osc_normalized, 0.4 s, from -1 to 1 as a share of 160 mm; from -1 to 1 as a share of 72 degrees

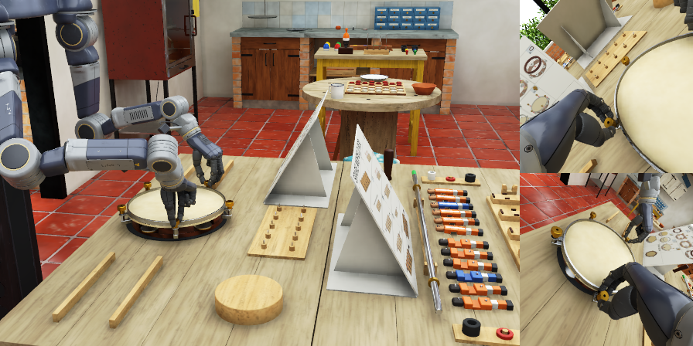R 486 -150 69, -1 0 -100, -7 100 0, 13, tips 14 32 125, 24 60 125, 6 61 126, -10 40 58, -21 40 53. L 489 138 69, -1 0 -100, -97 25 1, 13, tips 16 -33 124, 24 -60 125, 6 -61 125, -10 -41 58, -21 -41 53. Base. Camera 963 -1412 654, -19 93 -33, 98 20 -1

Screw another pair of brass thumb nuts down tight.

[-0.003, -0.001, -0.001, -0.008, -0.002, -0.615, 1.00, 0.001, -0.006, 0.000, 0.000, 0.000, 0.000, 0.000, 0.000, 0.000, 0.000, 0.000, 0.000, -0.002, 0.006, -0.009, 0.000, -0.001, -0.001, -0.004, 0.002, -0.582, 1.00, 0.000, 0.000, 0.000, 0.000, 0.000, 0.000, 0.000, 0.000, 0.000, -0.006, -0.004, -0.009, -0.001, -0.003, -0.009, 0.000, 0.000, 0.000]
